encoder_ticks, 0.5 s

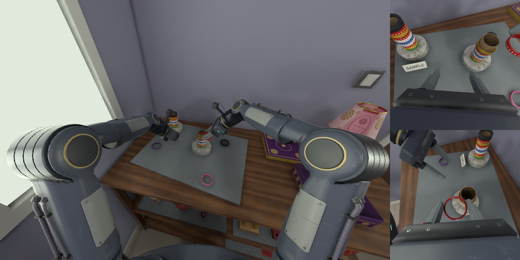R joints -14 31 -3 77 19 56 113, 573 -39 167, 23 60 -77, 93 -37 -1, 56. L joints -23 28 -22 90 25 35 125, 601 117 122, 50 -40 -77, -63 -78 0, 72. Torso joints 372. Base. Camera 59 3 598, 78 3 -62, 3 -100 0
1887,2401,2017,2922,2263,2690,3333,56,1784,2368,1793,3071,2328,2444,3470,72,372,0,0,2048

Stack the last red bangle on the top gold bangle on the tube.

1877,2514,2013,2762,2259,2724,3358,47,1782,2367,1792,3071,2327,2444,3472,72,372,0,0,2048
